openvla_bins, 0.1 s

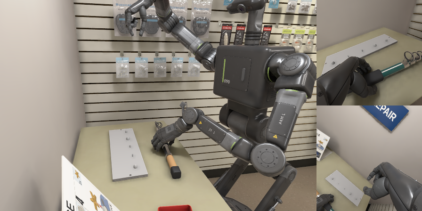R -89 -298 811, 2 97 24, -91 12 -41, 11, tips 15 28 124, 15 65 126, 6 43 74, -10 40 66, -21 39 59. L 25 181 940, -8 74 67, 99 -3 15, 50, tips 15 -15 124, 21 -80 125, 4 -80 126, -12 -80 121, -28 -82 109. Base. Camera 1285, 2 -95 -31

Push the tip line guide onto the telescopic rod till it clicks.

128 128 128 128 128 128 29 128 128 128 128 128 128 128 128 128 128 128 128 128 128 128 128 121 126 128 128 128 134 128 128 128 128 128 128 128 128 128 128 128 128 128 128 128 128 128 128
